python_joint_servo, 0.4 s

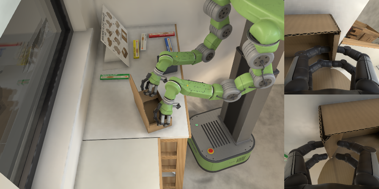R joints -13 -20 43 92 154 91 78, 557 -83 61, 61 16 -78, -3 98 18, 26, tips 18 -21 130, 18 20 129, -18 17 128, -18 -18 129. L joints -15 -21 64 68 17 -108 -44, 550 152 56, 43 20 -88, -4 98 21, 6, tips 19 12 131, 18 -10 131, -18 -5 122, -18 8 122. Torso joints 690. Base. Camera 788 946 1302, -13 -63 -76, -95 29 -8
right.servo_j([-0.226, -0.345, 0.757, 1.598, 2.691, 1.590, 1.354])
right.gripper.move(0.026)
right.move_thumb(0.018, -0.021, 0.130)
right.move_index(0.018, 0.020, 0.129)
right.move_middle(-0.018, 0.017, 0.128)
right.move_ring(-0.018, -0.018, 0.129)
left.servo_j([-0.257, -0.372, 1.119, 1.189, 0.288, -1.878, -0.772])
left.gripper.move(0.006)
left.move_thumb(0.019, 0.012, 0.131)
left.move_index(0.018, -0.010, 0.131)
left.move_middle(-0.018, -0.005, 0.122)
left.move_ring(-0.018, 0.008, 0.122)
torso.move(0.690)
base.move(0.000, 0.000, 0.000)

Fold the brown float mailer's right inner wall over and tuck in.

right.servo_j([-0.292, -0.411, 0.686, 1.686, 2.624, 1.343, 1.499])
right.gripper.move(0.005)
right.move_thumb(0.018, -0.015, 0.128)
right.move_index(0.018, 0.011, 0.126)
right.move_middle(-0.018, 0.011, 0.126)
right.move_ring(-0.018, -0.011, 0.127)
left.servo_j([-0.251, -0.347, 1.095, 1.148, 0.294, -1.873, -0.773])
left.gripper.move(0.000)
left.move_thumb(0.018, -0.004, 0.120)
left.move_index(0.018, 0.011, 0.113)
left.move_middle(-0.018, 0.008, 0.118)
left.move_ring(-0.018, -0.008, 0.118)
torso.move(0.689)
